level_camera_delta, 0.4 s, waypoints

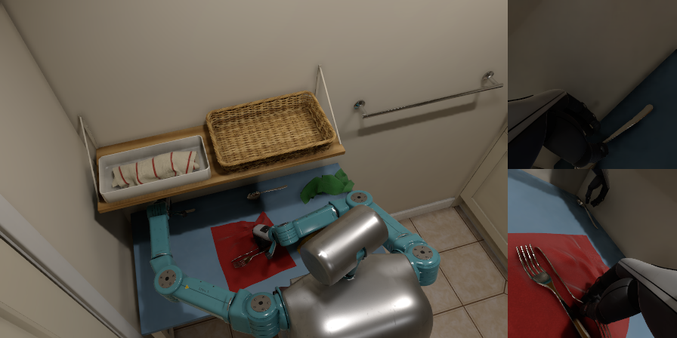R -17 1364 686, -4 100 -3, -68 0 73, 0, tips 15 40 125, 22 52 126, 5 55 125. L -392 1328 823, -3 100 9, 24 9 -97, 22, tips 15 -28 124, 22 -65 125, 4 -65 125. Base. Camera 1386, -3 79 61, 100 3 0

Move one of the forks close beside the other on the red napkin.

R500501500501500499505t500496500i500503500m500504500 L500500500500500500501t500500500i500500500m500500500 B500500500
